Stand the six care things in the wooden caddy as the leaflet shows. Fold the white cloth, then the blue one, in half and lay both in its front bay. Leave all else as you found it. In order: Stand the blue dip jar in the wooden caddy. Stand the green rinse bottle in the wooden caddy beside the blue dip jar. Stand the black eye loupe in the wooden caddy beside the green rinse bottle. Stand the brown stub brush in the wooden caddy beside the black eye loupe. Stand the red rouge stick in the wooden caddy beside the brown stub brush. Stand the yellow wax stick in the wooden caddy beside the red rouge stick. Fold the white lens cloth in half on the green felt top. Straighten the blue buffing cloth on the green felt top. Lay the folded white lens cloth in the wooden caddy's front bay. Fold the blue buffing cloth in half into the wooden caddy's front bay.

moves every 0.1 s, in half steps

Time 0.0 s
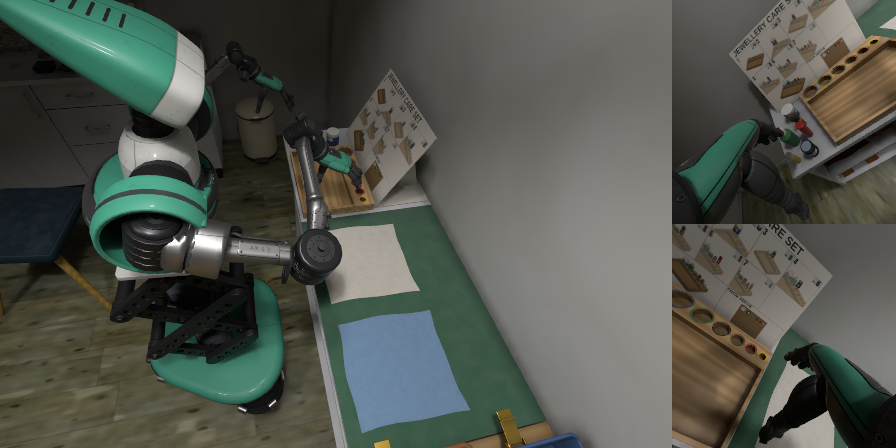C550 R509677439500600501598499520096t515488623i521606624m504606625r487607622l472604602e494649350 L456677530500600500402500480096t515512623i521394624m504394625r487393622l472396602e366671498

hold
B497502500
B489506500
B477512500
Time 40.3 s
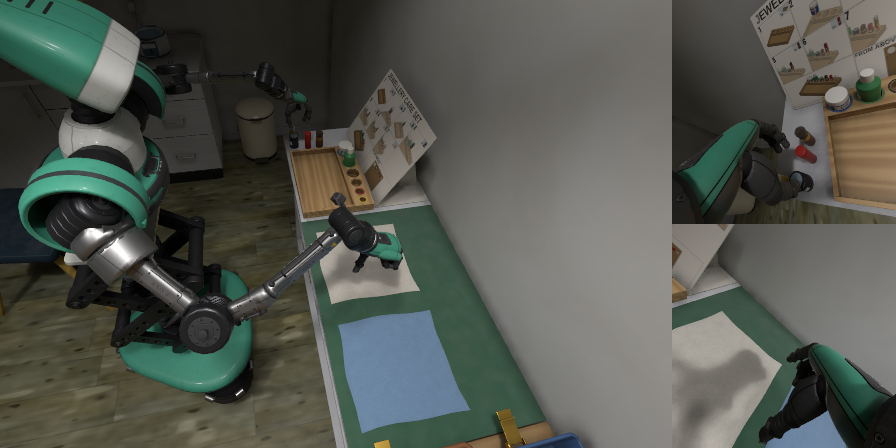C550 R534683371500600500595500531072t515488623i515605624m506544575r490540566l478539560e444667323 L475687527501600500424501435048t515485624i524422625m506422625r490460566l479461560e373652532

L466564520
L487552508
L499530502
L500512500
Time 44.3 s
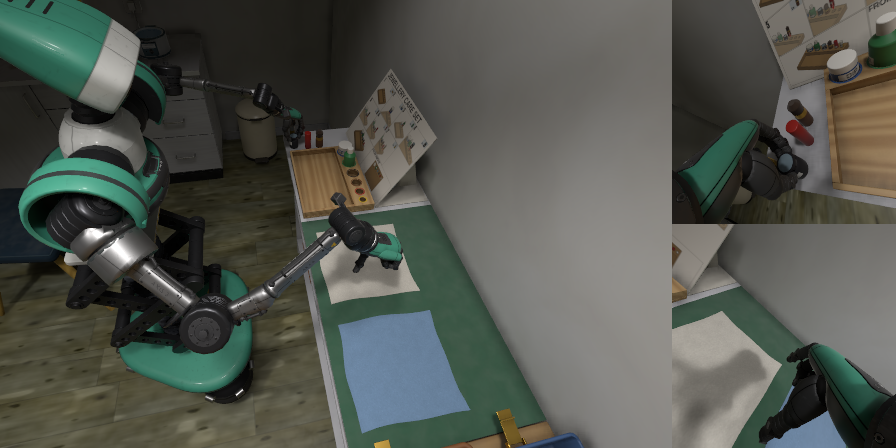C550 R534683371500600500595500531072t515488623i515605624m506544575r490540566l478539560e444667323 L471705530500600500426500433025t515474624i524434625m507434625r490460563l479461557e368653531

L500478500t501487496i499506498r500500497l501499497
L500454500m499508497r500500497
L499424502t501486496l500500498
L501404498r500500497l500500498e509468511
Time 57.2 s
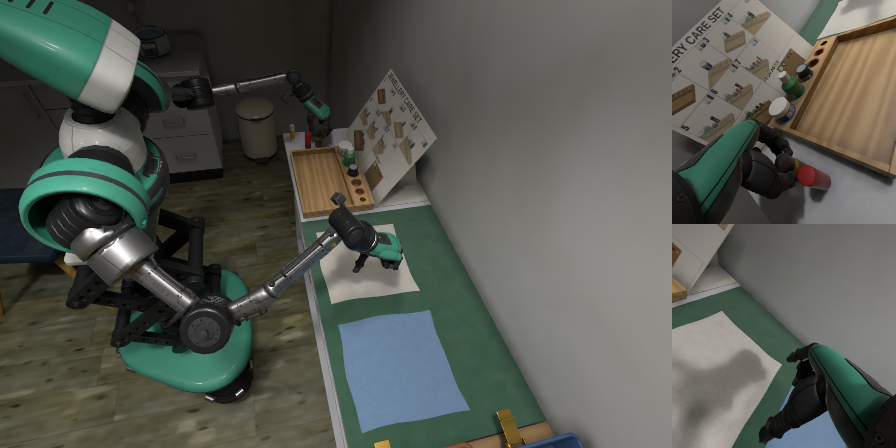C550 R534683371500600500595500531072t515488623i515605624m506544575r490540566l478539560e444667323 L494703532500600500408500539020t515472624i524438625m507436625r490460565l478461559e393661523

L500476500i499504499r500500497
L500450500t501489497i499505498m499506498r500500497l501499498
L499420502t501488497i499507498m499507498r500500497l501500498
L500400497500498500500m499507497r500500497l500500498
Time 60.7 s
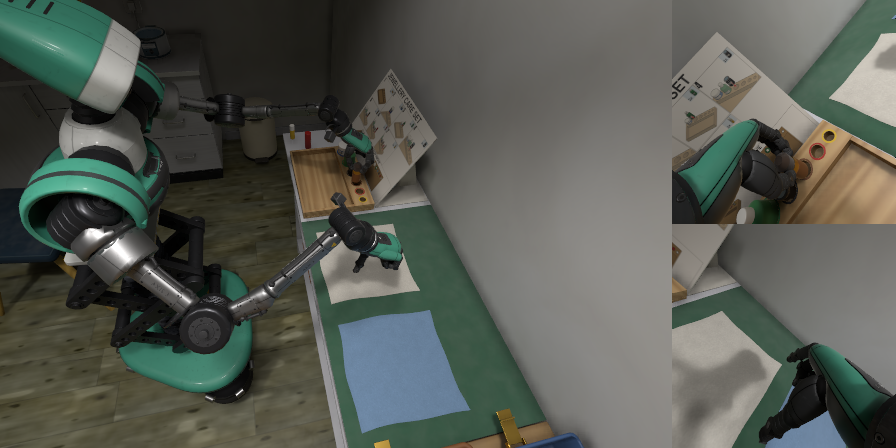C550 R534683371500600500595500531072t515488623i515605624m506544575r490540566l478539560e444667323 L528693472500600500401500513018t515471624i524438625m507437625r490457556l478459551e424661498

L500500497502498497500
L499504494503498492500t502488497i499505498
L499508494503500490500
L498510496
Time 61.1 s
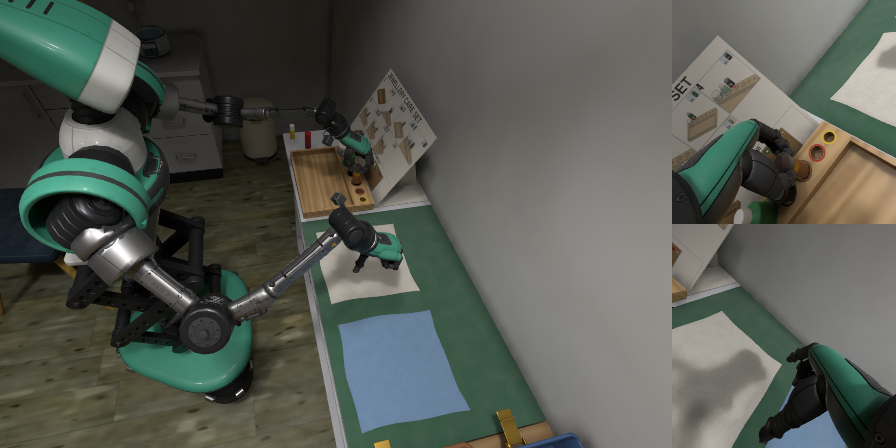C550 R534683371500600500595500531072t515488623i515605624m506544575r490540566l478539560e444667323 L528694472505600501401504513019t515471624i524438625m506437625r490457556l478459551e423662499

L498510499
L498510499
L500510500
L500510500
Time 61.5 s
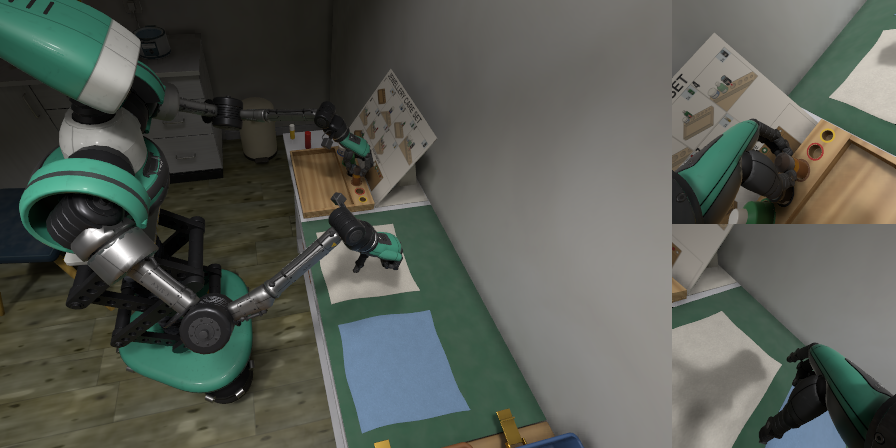C550 R534683371500600500595500531072t515488623i515605624m506544575r490540566l478539560e444667323 L528696472505600501401505513019t515471624i524438625m506437625r490457556l478459551e422663499

L500510500
L498510499
L498510499
L500510500
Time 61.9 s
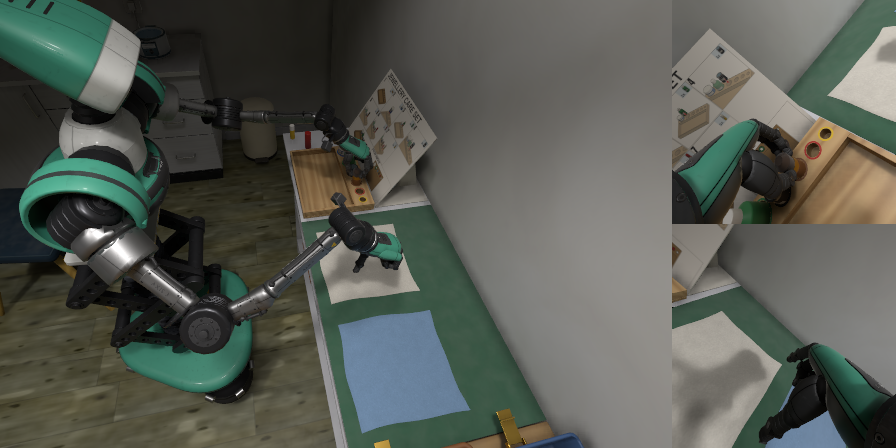C550 R534683371500600500595500531072t515488623i515605624m506544575r490540566l478539560e444667323 L528699472505600501401505513019t515471624i524438625m506437625r490457556l478459551e421664498

L500512500
L500512500
L500512500
L500510500
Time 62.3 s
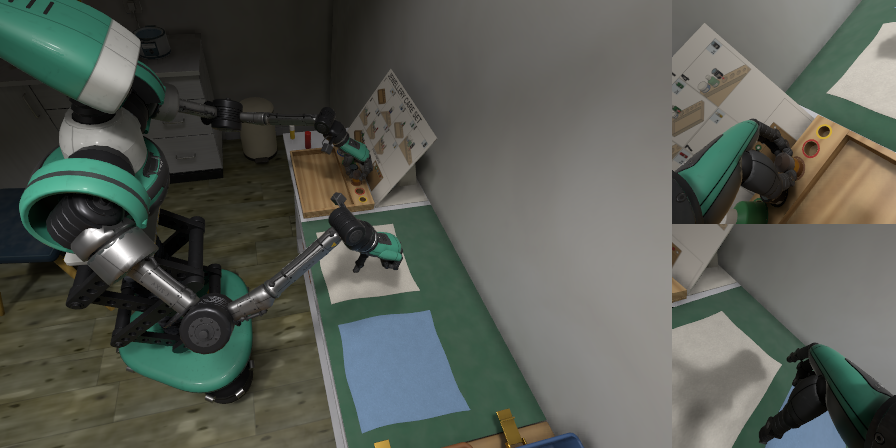C550 R534683371500600500595500531072t515488623i515605624m506544575r490540566l478539560e444667323 L528701472505600501401505513018t515471624i524438625m506437625r490457556l478459551e421665498

L498508499
Lt501485496i499506498m499508497
L500500500t501482495i499507498m499509496
Lt501483495
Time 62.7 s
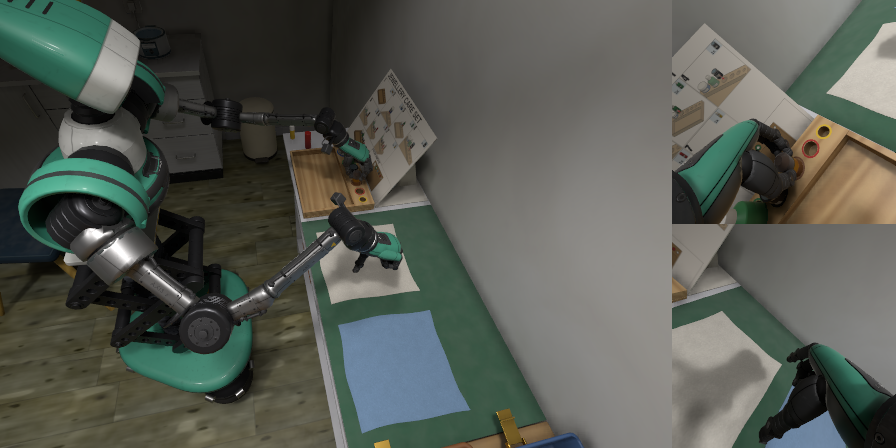C550 R534683371500600500595500531072t515488623i515605624m506544575r490540566l478539560e444667323 L528701472505600501401505513018t515471624i524438625m506437625r490457556l478459551e421665498

hold
hold
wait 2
Lt501488497i499505498m500507497
hold
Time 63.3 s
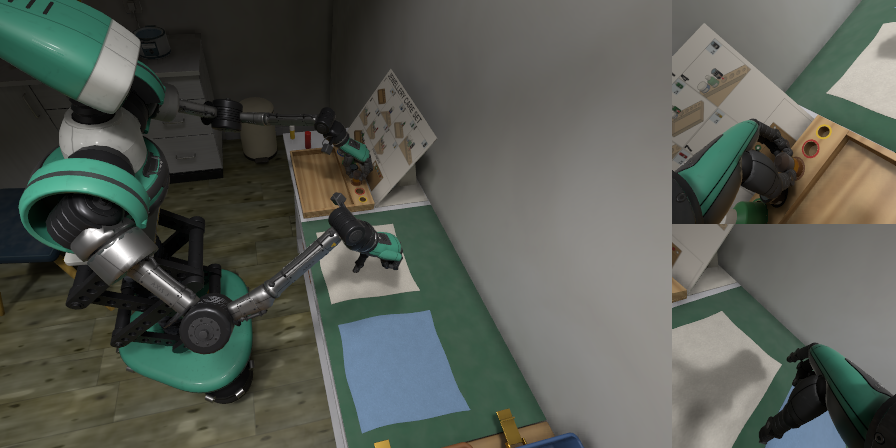C550 R534683371500600500595500531072t515488623i515605624m506544575r490540566l478539560e444667323 L528701472505600501401505513018t515471624i524438625m506437625r490457556l478459551e421665498

Lt500492498i499504499m500505498
L500500500500498500500t500497500i500501500m500502500
L500500500500494500500t500501500i500499500m500499500
L500500500500494500500i500499500m500499500
L500500500500494500500t500501500i500498500m500498500
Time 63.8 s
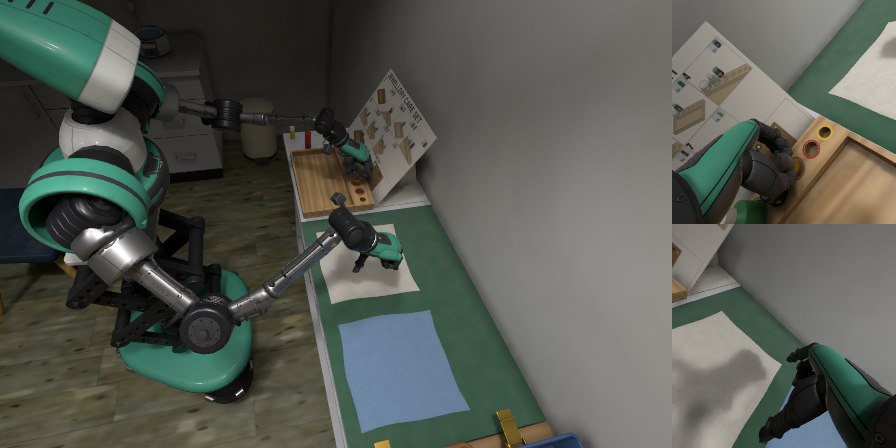C550 R534683371500600500595500531072t515488623i515605624m506544575r490540566l478539560e444667323 L528701472505600501401505510021t515473624i524437625m506435625r490457556l478459551e421665498

L500500500500494500500t500502500i500497500m500498500
L498500499500494500500t500506500i500492500m500493500r500501502l500501501
L497500500501494498500t500507500i500492500m500492500r500502504l500501504
L500494500i500493500m500494500r500504505l500501503
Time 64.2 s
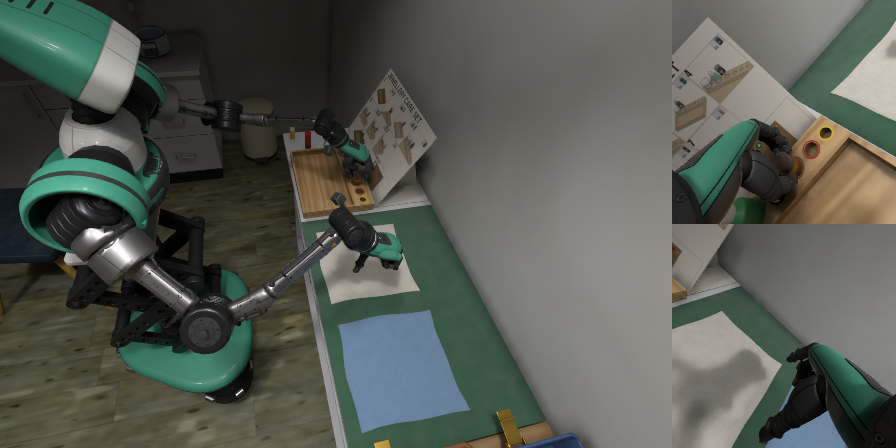C550 R534683371500600500595500531072t515488623i515605624m506544575r490540566l478539560e444667323 L528701471505600502400505506032t515477624i524430625m506429625r490458557l478459552e421665497

L499474502500498500500r500502506l501501505
L497450505r500500504
L486430520500498500500r500499503l500500503
L472428536500496500500r500500502l500500502
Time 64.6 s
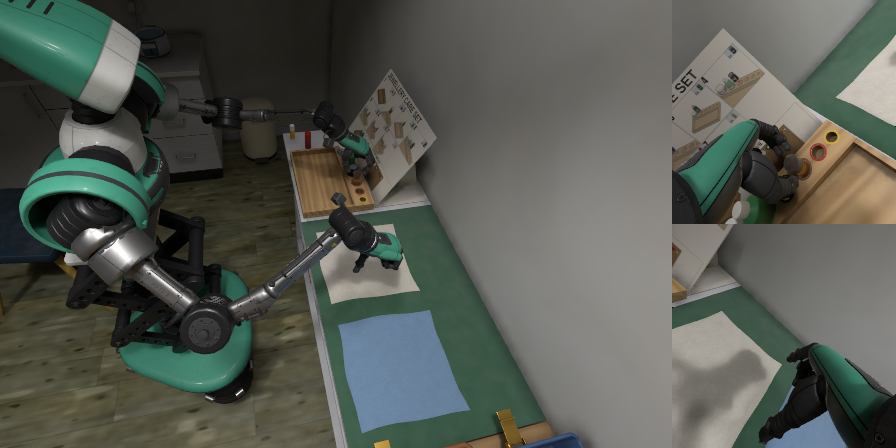C550 R534683371500600500595500531072t515488623i515605624m506544575r490540566l478539560e444667323 L527693473505600502400505505038t515480624i524427625m506427625r490459563l478460557e421663499

L453448559499494502500r500500502
L440476577499494504500r500500502l501500501
L434496588499492504500l501500501
L433502590500492503500
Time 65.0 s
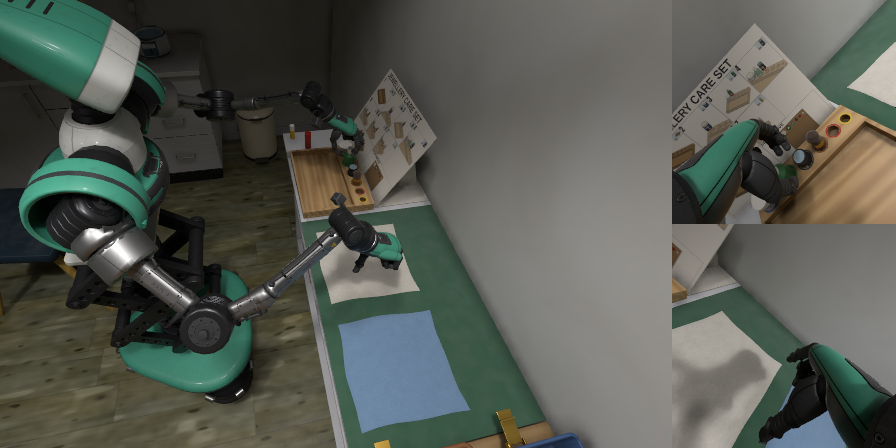C550 R534683371500600500595500531072t515488623i515605624m506544575r490540566l478539560e444667323 L516686487504600502400504500038t515480624i524427625m506427625r490459565l479460558e413663510

L432504589498492503500
L433504587498492503500l500501501e426488555
L434504588499492504500
L433504590499492504500
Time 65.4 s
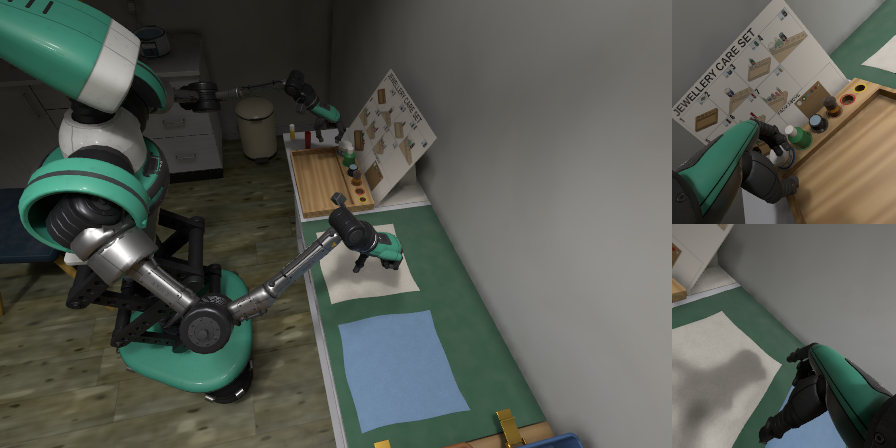C550 R534683371500600500595500531072t515488623i515605624m506544575r490540566l478539560e444667323 L502686504503600501400503495038t515480624i524427625m506427625r490459566l479461560e398661521

L432506589499492504500
L434506586499492502500
L437512581499494502500
L445520574498494503500
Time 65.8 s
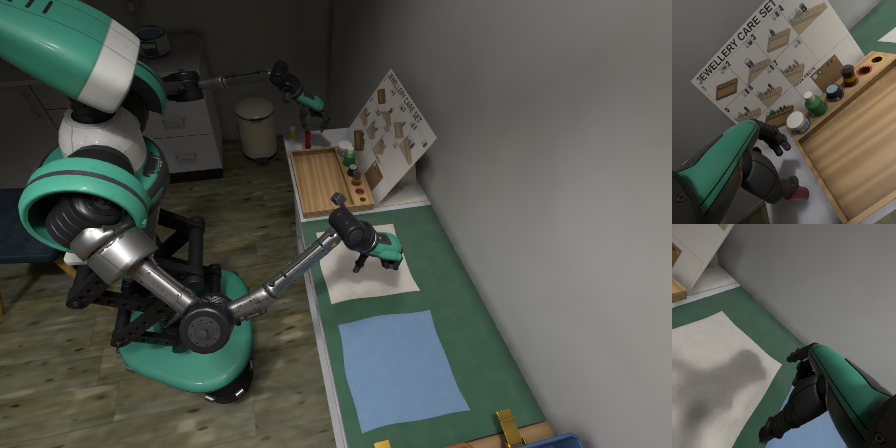C550 R534683371500600500595500531072t515488623i515605624m506544575r490540566l478539560e444667323 L489688521502600501401502489038t515480624i524427625m506427625r490459566l479461560e382657528

L461532551
L480534528500496503500
L493524510
hold
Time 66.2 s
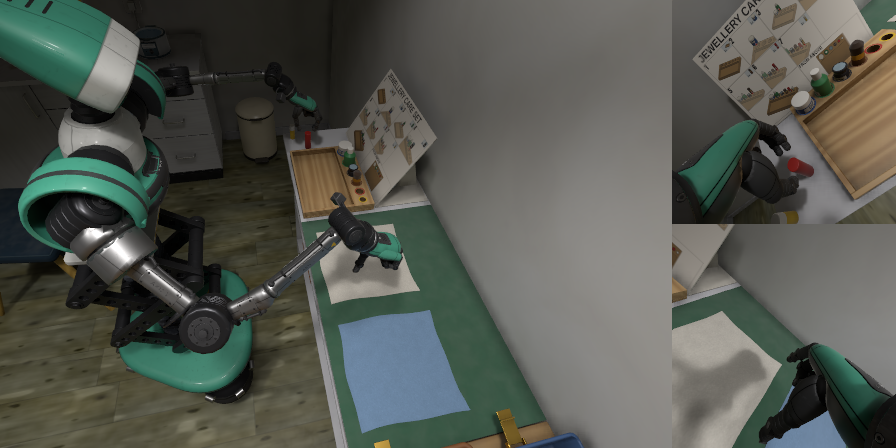C550 R534683371500600500595500531072t515488623i515605624m506544575r490540566l478539560e444667323 L484693528500600500401500487038t515480624i524427625m506427625r490459566l479461560e376654530

L498502499500500500500
L498500499
hold
hold
hold
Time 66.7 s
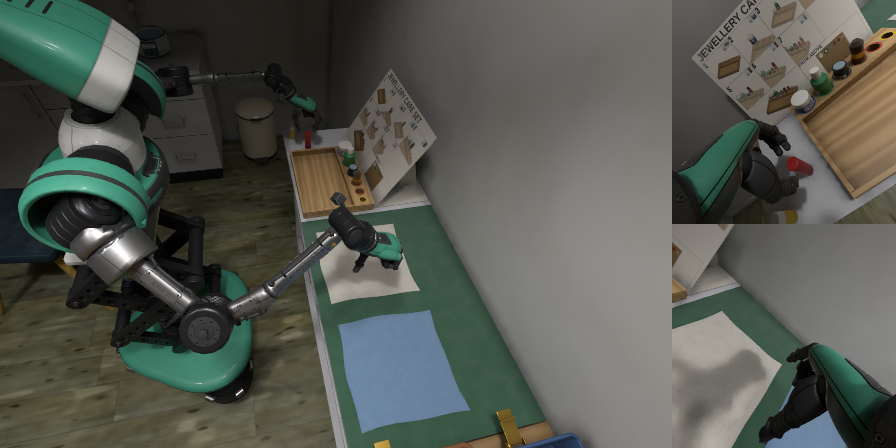C550 R534683371500600500595500531072t515488623i515605624m506544575r490540566l478539560e444667323 L483693528500600500401500487038t515480624i524427625m506427625r490459566l479461560e375654530

hold
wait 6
L502514501t500499500
L506530502
L504538501
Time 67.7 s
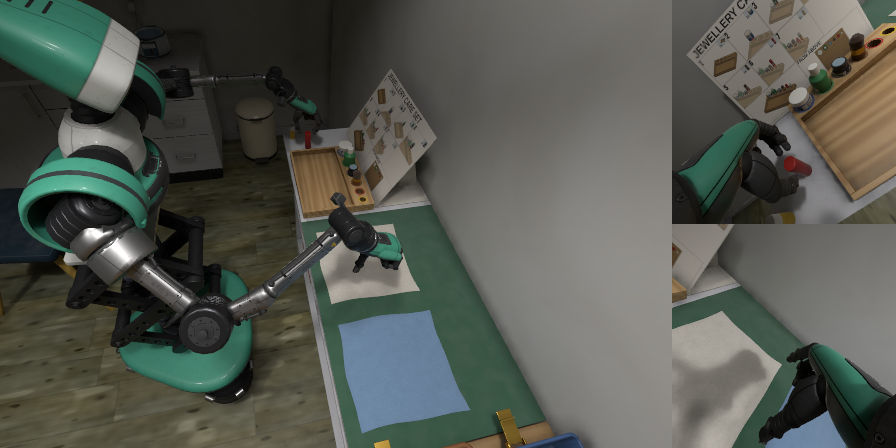C550 R534683371500600500595500531072t515488623i515605624m506544575r490540566l478539560e444667323 L484697529500600500401500487037t515479624i524427625m506427625r490459566l479461560e376656530

L502534501
L500520500
hold
L500500500
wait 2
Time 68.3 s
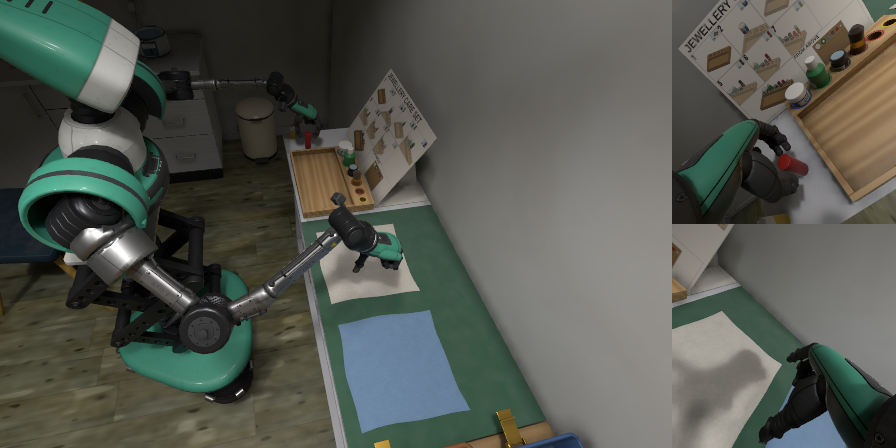C550 R534683371500600500595500531072t515488623i515605624m506544575r490540566l478539560e444667323 L484701529500600501401500487037t515479624i524427625m506427625r490459566l479461560e376657529

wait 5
Li500499500
Lt500495500i500504500m500505500
hold
Lm500505500
Lt500496500i500504500m500505500
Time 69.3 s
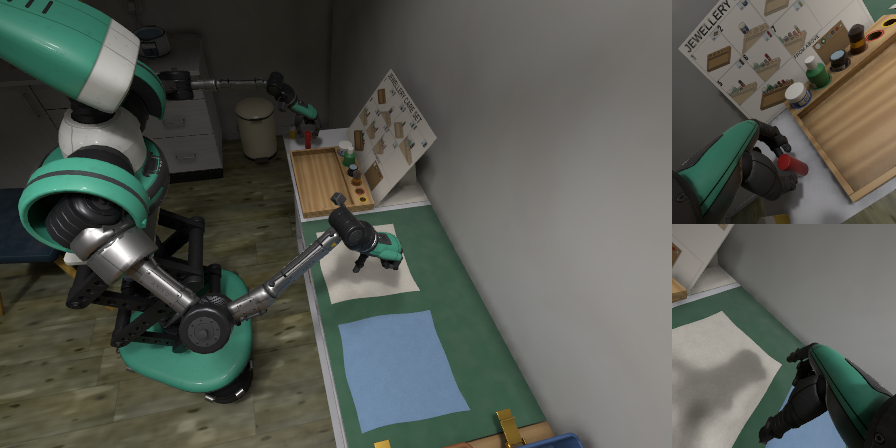C550 R534683371500600500595500531072t515488623i515605624m506544575r490540566l478539560e444667323 L484701529500600501401500487029t515475624i524431625m506432625r490459566l479461560e376657529

Lt500496500m501505500
Li500503500m501505500
Lt500496500i500504500m500505500
Lt500496500m500505500
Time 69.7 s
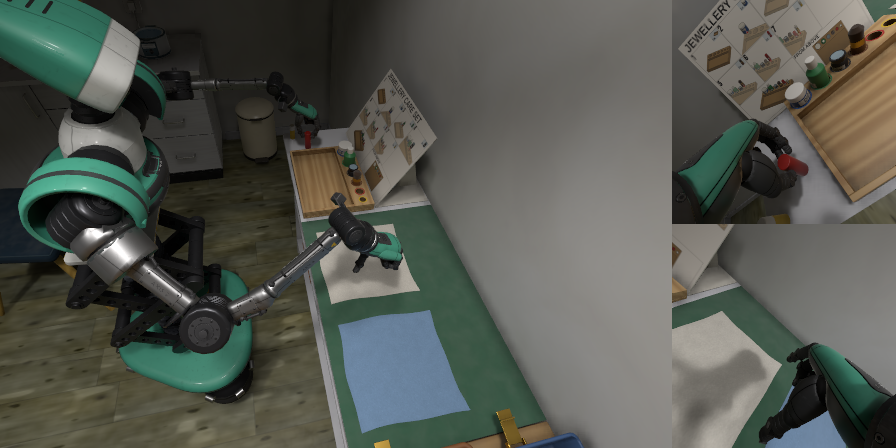C550 R534683371500600500595500531072t515488623i515605624m506544575r490540566l478539560e444667323 L484701529500600501401500487021t515471624i524434625m507437626r490459566l479461560e376657529

Lt500501500i500504501m499500500
Li500504501
Li500505500m500499499
hold
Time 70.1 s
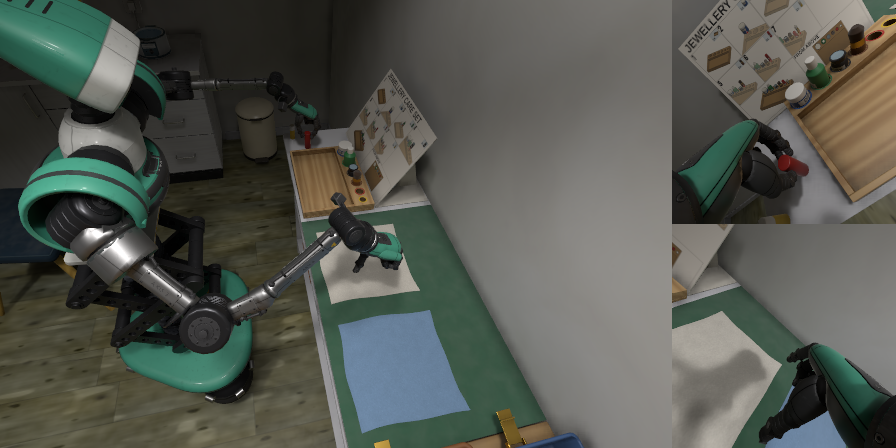C550 R534683371500600500595500531072t515488623i515605624m506544575r490540566l478539560e444667323 L484701529500600501401500487020t515473625i524439626m506437626r490459566l479461560e376657529

Lt501491498i499504498m500504498r500500499l500500499
Lt501485497i499505498m500507498r500500497l501500497
L498488499t501488498i499503499m500505499
L498470499t501489498i499505499r500500497l501499497
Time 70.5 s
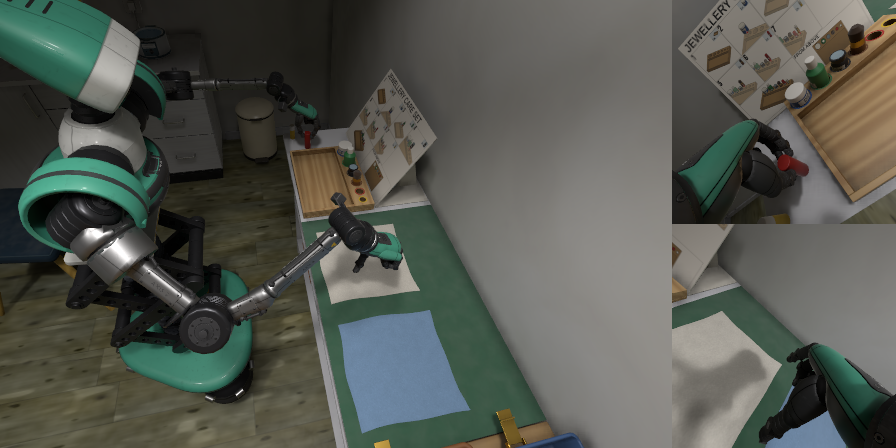C550 R534683371500600500595500531072t515488623i515605624m506544575r490540566l478539560e444667323 L484701529500600500401500487017t515470624i524439625m506438625r490460564l479461557e376657529

L499440502t501488497i498507498m500506498r500500497l501499497
L500416500t501487496i498508497m500507497
L503400495r500500497l500500498
L509398484r500500497l500500498
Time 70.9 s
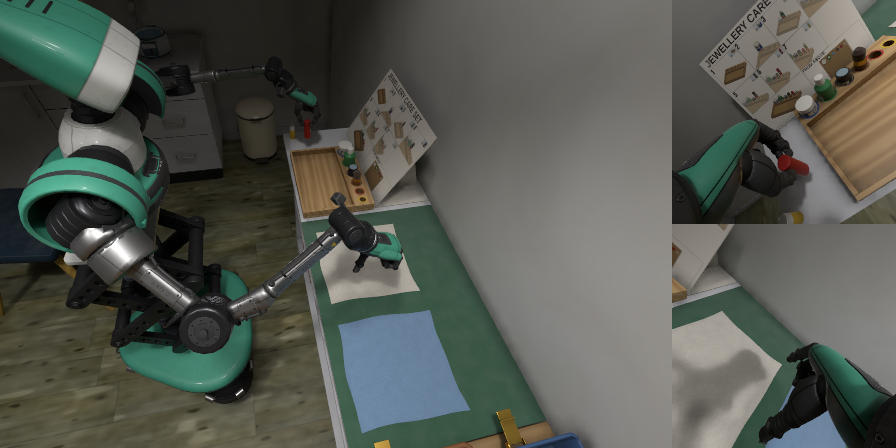C550 R534683371500600500595500531072t515488623i515605624m506544575r490540566l478539560e444667323 L484686528500600501401500487016t515470624i524439625m507439625r490460561l479460554e377653531

L525414461t502486496i499507498l500500498
L543442437r500499497l500499498
L555472416t502485495m499507497
L561488408t501486496l500499499
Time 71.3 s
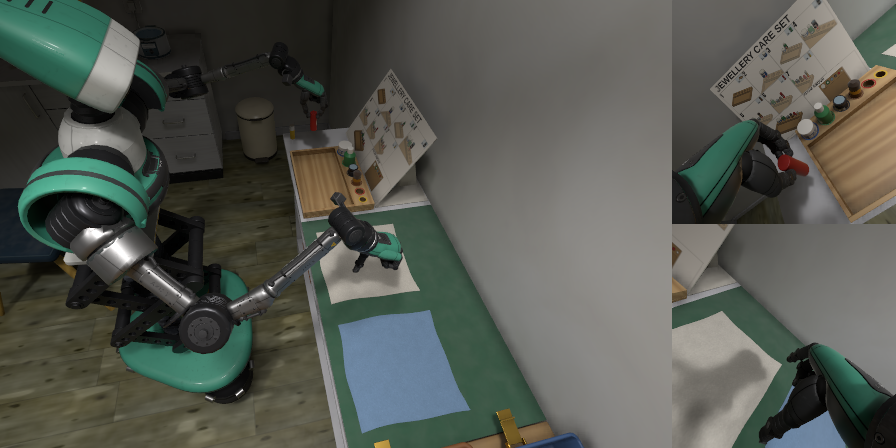C550 R534683371500600500595500531072t515488623i515605624m506544575r490540566l478539560e444667323 L492673517500600500401500487016t515470624i524439625m507439625r490459557l479460552e390655527

L562496407r500499499l500499499
L561498408t501487496
L561498408
L561498408r499499499
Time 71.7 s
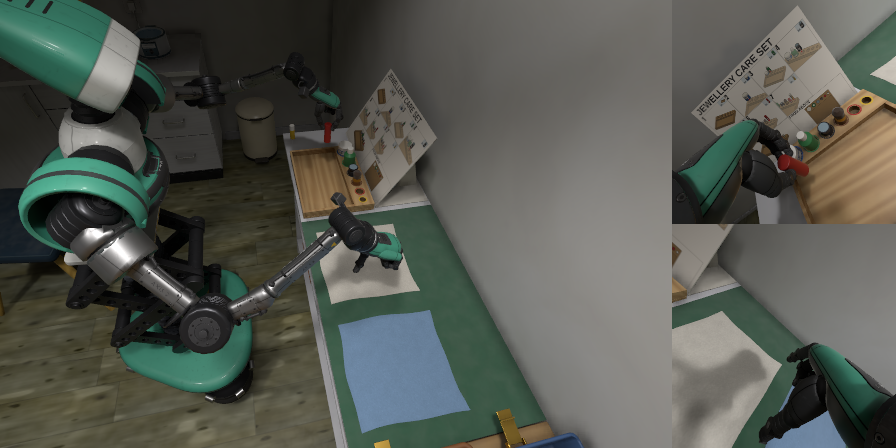C550 R534683371500600500595500531072t515488623i515605624m506544575r490540566l478539560e444667323 L504673499499600500401499487016t515470624i524439626m506439625r490458556l478459551e406658518

L561498408501500498500t501486496
L561498408t501483495i498509497m500508497
L561498408t502482494m500509496
L561498408t502481494i498510497r500499500
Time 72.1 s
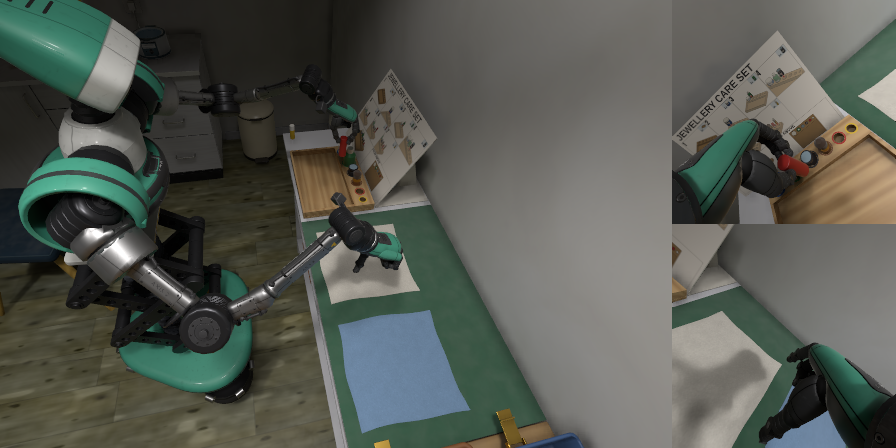C550 R534683371500600500595500531072t515488623i515605624m506544575r490540566l478539560e444667323 L517673481499600500401499487016t515470624i524439625m506439625r490458556l478459551e420657506

L560508410e554484438
L557520413
L546546432
L529570457
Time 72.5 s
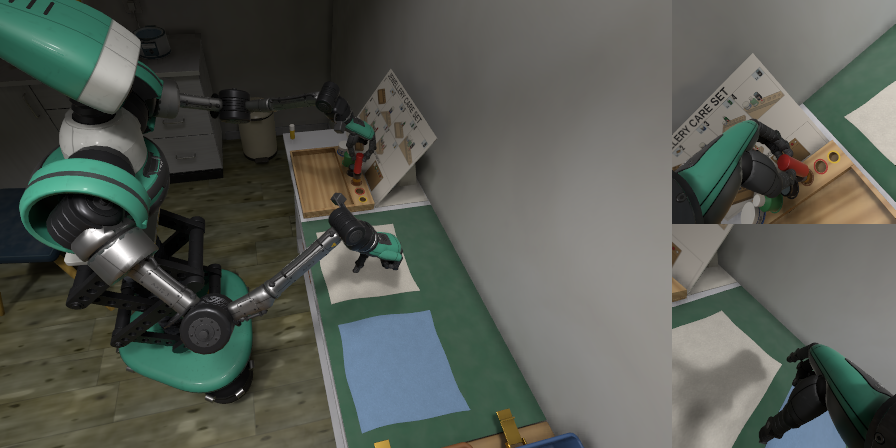C550 R534683371500600500595500531072t515488623i515605624m506544575r490540566l478539560e444667323 L529677464499600501401499487016t515470624i524439626m506439625r490457556l478459551e430654493

L513580482
L502568497
L500542500
L499520502t501487496i499507497m500507497
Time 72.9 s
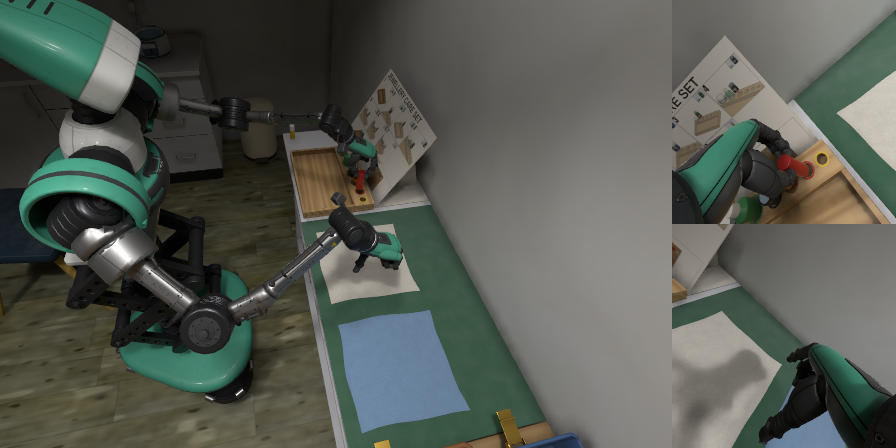C550 R534683371500600500595500531072t515488623i515605624m506544575r490540566l478539560e444667323 L530690462500600501401500487016t515470624i524439626m506439625r490457556l478459551e429659490

hold
Li499507498
Li499506498
hold
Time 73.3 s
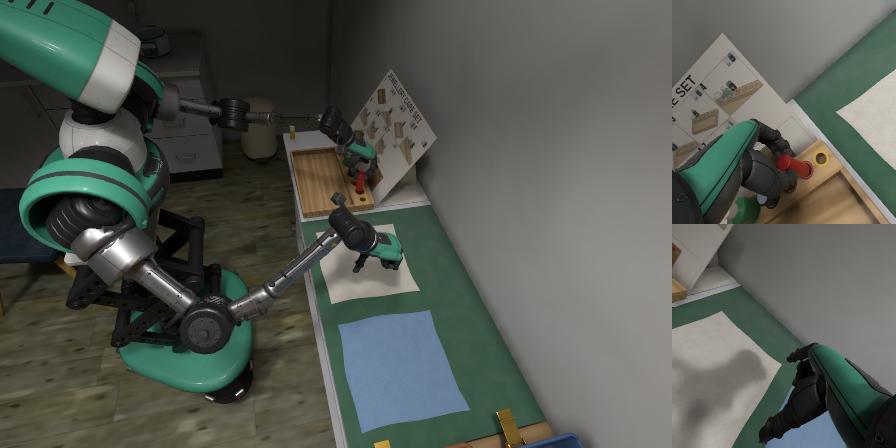C550 R534683371500600500595500531072t515488623i515605624m506544575r490540566l478539560e444667323 L530691462500600501401500487016t515470624i524439625m507439625r490457556l478459551e429659490

hold
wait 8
L500500500
L500504500
L501508498
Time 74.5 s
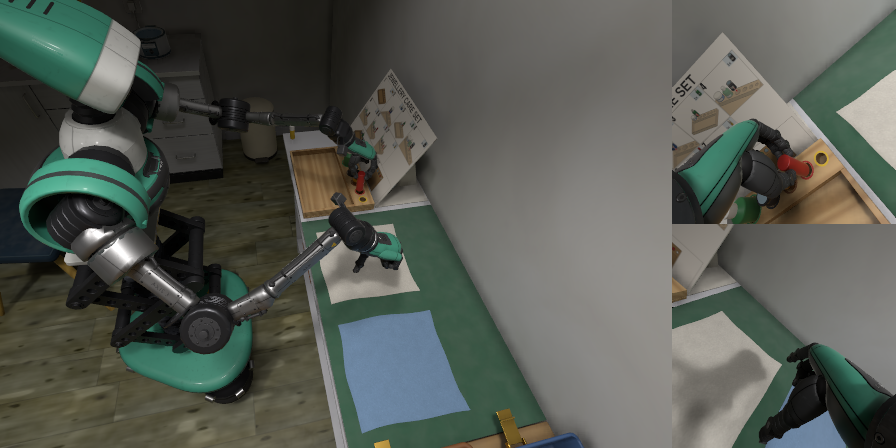C550 R534683371500600500595500531072t515488623i515605624m506544575r490540566l478539560e444667323 L530691462500600501401500487016t515470624i524439625m507439625r490457556l478459551e429660490

L501510498
L500510500
L500510500
L500512500
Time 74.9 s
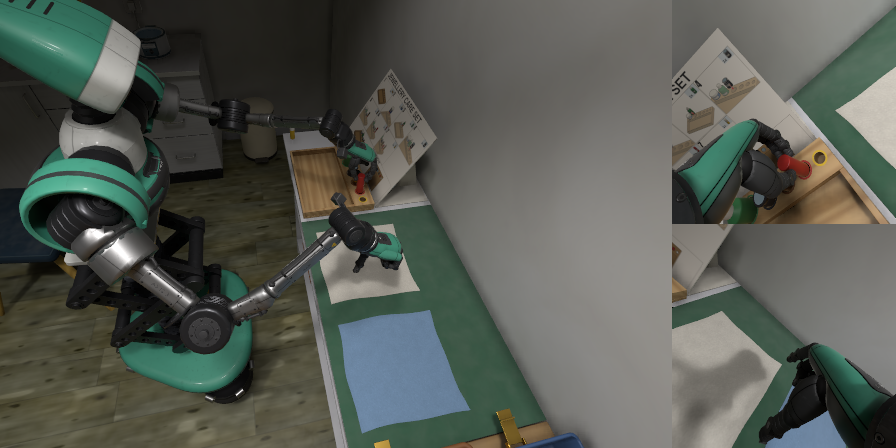C550 R534683371500600500595500531072t515488623i515605624m506544575r490540566l478539560e444667323 L530694462500600501401500487016t515470624i524439625m507439625r490457556l478459551e429660490

L500512500
L499512502
L500510500
L500510500
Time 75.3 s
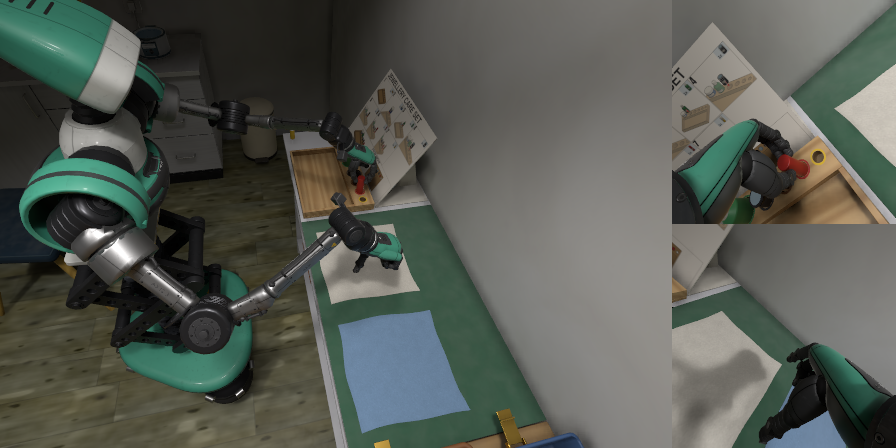C550 R534683371500600500595500531072t515488623i515605624m506544575r490540566l478539560e444667323 L530696462500600501401500487016t515470624i524439625m507439625r490457556l478459551e428661490

L500510500
L500510500
L500510500
L498510499
